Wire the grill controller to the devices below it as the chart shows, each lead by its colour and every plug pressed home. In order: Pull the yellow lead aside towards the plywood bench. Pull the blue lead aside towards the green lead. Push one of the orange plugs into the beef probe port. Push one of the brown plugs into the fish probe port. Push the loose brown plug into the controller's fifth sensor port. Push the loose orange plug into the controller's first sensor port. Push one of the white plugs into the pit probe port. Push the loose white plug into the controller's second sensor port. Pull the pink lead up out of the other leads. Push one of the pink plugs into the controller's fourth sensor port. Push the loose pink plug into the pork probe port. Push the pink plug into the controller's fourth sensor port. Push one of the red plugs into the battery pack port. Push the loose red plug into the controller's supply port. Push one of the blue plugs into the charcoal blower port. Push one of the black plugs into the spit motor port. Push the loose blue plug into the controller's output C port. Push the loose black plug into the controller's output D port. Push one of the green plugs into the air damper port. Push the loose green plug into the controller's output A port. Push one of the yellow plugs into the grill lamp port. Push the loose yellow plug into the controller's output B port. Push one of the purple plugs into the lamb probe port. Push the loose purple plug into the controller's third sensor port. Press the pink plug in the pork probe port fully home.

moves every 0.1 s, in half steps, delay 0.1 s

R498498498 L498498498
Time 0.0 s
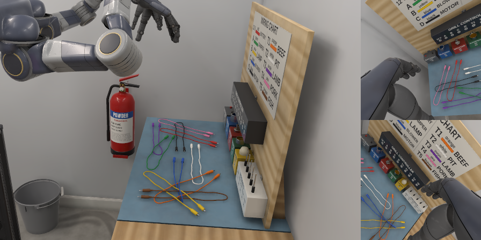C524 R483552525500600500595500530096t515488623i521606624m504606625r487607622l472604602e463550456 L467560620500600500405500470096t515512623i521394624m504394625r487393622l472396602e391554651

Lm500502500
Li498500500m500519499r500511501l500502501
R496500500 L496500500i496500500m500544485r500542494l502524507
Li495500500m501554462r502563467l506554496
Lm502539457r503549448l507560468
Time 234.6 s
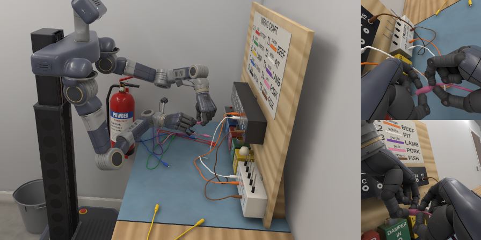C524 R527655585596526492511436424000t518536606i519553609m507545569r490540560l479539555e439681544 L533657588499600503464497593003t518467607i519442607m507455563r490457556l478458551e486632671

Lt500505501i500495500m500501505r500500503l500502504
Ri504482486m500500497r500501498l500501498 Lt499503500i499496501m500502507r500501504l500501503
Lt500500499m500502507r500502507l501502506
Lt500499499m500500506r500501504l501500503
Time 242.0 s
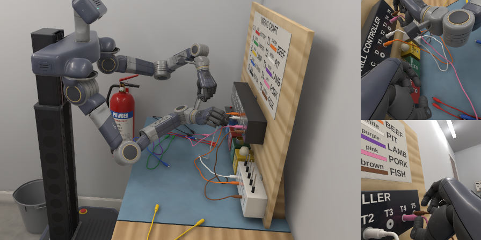C524 R553631549588522459490423437010t517529607i518565608m506544576r490540566l478539559e457668535 L534639617499600503464496593010t518471606i518436608m507456574r490460566l478461560e482626689

R430486578477492512500m500500498e487514507
R426498580489488513500e480520516
R425512577499482510500e474524518
R423524573507478509500t500499500i500501500e466528517
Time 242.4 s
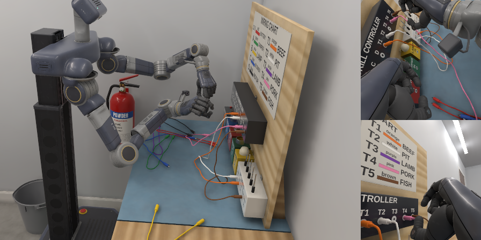C524 R539630564589525463501416446010t517529606i518565608m506544575r490540566l478539559e454670537 L534639617499600503464497593010t518471606i518436608m507456574r490460566l478461560e482626689

R422536565515476507500e454532516
R424544559519474508500e444534515
R429550550520476506500e435534510
R436552540520478504500e427532507
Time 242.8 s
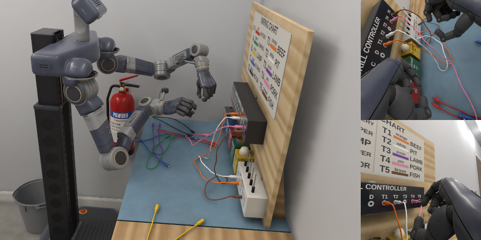C524 R523639579593533483516423438011t517528606i518565608m506544574r490540566l478539559e444677540 L534639617499600503464497593010t518471606i518436608m507456574r490460566l478461560e482626689

R451546530518482504500e429526505
R464534521514486501500e439520504
R479518510508492501500
hold
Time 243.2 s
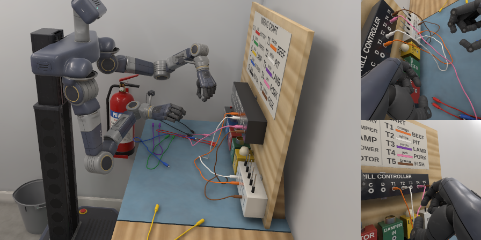C524 R513648586593536499526431432011t517528606i518565608m506544574r490540566l478539559e429683541 L534639617499600503464497593010t518471606i518436608m507456574r490460566l478461560e482626689

hold
hold
hold
hold
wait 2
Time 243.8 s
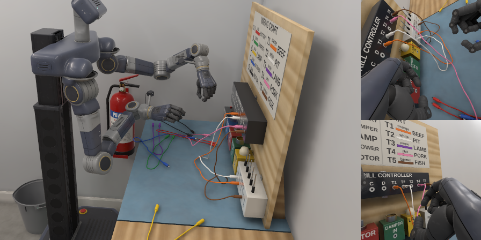C524 R513648586593536499526432432011t517528606i518565608m506544574r490540566l478539559e427684542 L534639617499600503464497593010t518471606i518436608m507456574r490460566l478461560e482626689

B500496500
B500484501
B500472502
R497500486 B500470502
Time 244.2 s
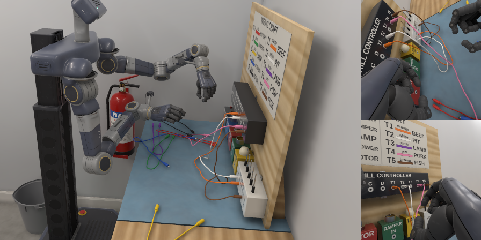C524 R513648583593536499526431433011t517528606i518565608m506544574r490540566l478539559e427684539 L534639615499600503464497593010t518471606i518436608m507456574r490460566l478461560e482626686

B500478500
hold
hold
hold
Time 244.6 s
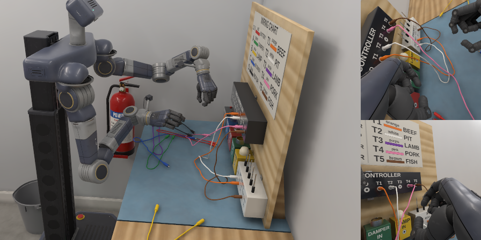C524 R513648572593536500526432432011t517528606i518565608m506544574r490540566l478539559e427684529 L533639604499600504464496593010t518471606i518436608m507456574r490460566l478461560e482626676

R497498506
hold
hold
L496498496500500500500
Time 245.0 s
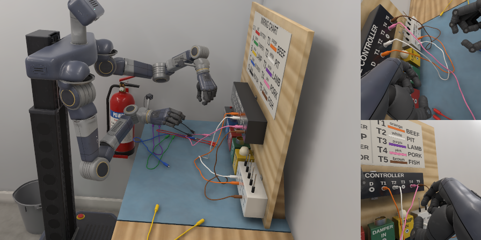C524 R513648575593536499526431432011t517528606i518565608m506544574r490540566l478539559e427684530 L533639606499600503464497593010t518471606i518436608m507456574r490460566l478461560e482626677

hold
hold
hold
R502498496 L496516520500502500500
